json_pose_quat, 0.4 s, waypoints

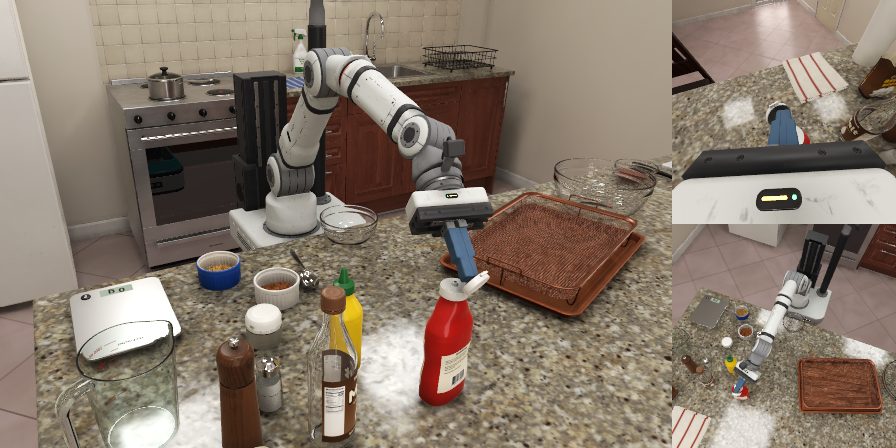R 862 -88 224, 79 -22 -57, -27 -96 0, 0. Camera 1319 -542 589, -79 43 -43, 47 88 1
{"arm": {"position": [0.862, -0.088, 0.224], "rotation": [0.064, 0.879, -0.120, 0.457], "gripper": 0.000}}

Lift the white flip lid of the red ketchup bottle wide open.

{"arm": {"position": [0.878, -0.088, 0.221], "rotation": [0.063, 0.881, -0.120, 0.453]}}
